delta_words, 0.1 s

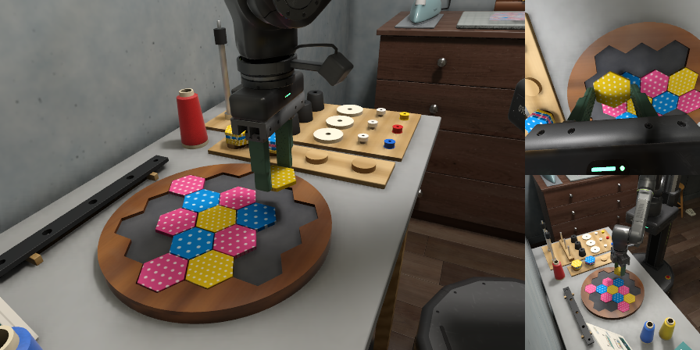R -1 251 438, 1 100 0, -47 1 -88, 54. Camera 334, -4 51 86, 100 7 0

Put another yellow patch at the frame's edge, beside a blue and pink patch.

R right 1 down 17 near 42 tipaway 0 close 4
